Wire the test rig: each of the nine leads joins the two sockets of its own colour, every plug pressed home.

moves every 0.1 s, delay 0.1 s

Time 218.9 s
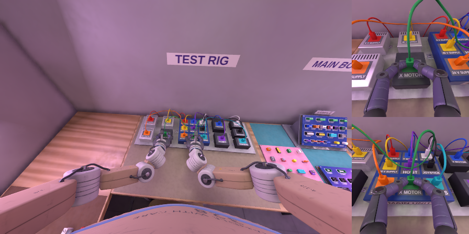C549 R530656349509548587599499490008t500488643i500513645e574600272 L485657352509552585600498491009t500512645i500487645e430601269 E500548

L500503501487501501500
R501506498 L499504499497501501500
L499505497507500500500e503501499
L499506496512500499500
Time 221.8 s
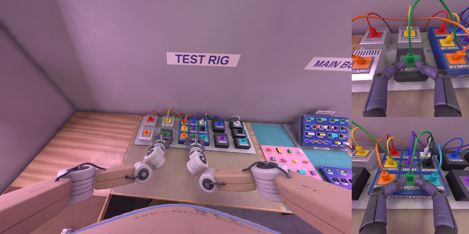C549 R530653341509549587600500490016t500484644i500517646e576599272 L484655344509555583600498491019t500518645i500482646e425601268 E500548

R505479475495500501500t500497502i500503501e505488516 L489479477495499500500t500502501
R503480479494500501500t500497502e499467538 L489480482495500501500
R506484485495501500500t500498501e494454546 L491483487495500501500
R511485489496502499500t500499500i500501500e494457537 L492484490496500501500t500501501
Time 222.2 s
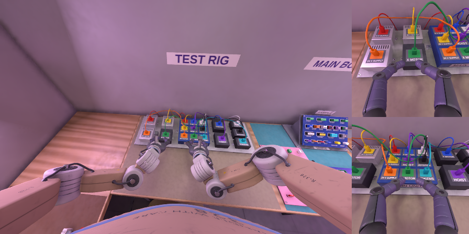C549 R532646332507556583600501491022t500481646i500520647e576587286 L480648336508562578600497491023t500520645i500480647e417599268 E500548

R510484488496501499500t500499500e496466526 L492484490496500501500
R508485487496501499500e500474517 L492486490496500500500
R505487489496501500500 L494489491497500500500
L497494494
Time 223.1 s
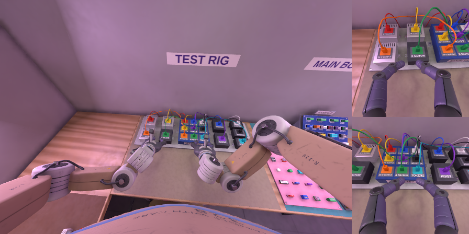C549 R536640328509561579599500489023t500480646i500520647e575574295 L476642332508566575600497491024t500520646i500480647e412597269 E500548

hold
hold
R500498497 L501499498
hold
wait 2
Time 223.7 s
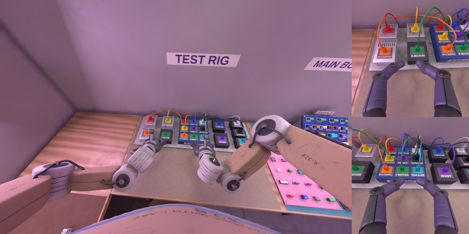C549 R536640327509561579599499490023t500480646i500520647e575573295 L476642332508566575600497491024t500520646i500480647e412597269 E500548

hold
R501499498
hold
hold
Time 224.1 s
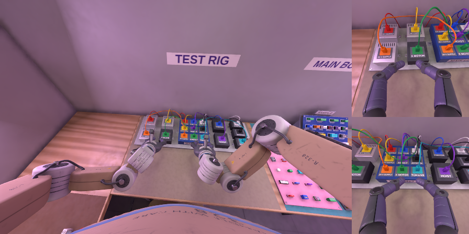C549 R536640327509561579599499489023t500480646i500520647e575573295 L476642332508566575600497491024t500520646i500480647e412597269 E500548

hold
hold
hold
hold
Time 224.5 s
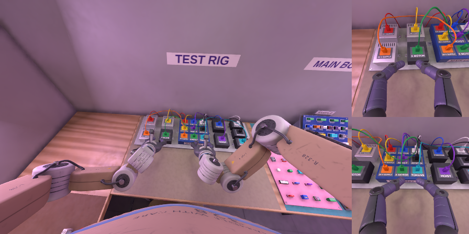C549 R536640327509561579599499489023t500480646i500520647e575573295 L476642332508566575600497491024t500520646i500480647e412597269 E500548

done
